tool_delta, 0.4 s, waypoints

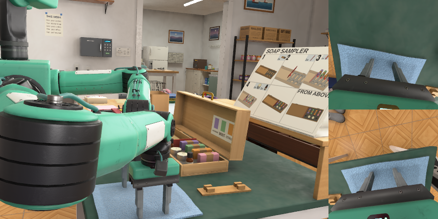R -11 361 644, 1 100 1, -94 1 -35, 55. L -69 361 801, 0 100 -1, 94 0 35, 54. Base. Camera 379, 1 17 98, 100 -5 0

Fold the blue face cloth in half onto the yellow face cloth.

R500500504500500500500 L500499505500500500500 B500500500
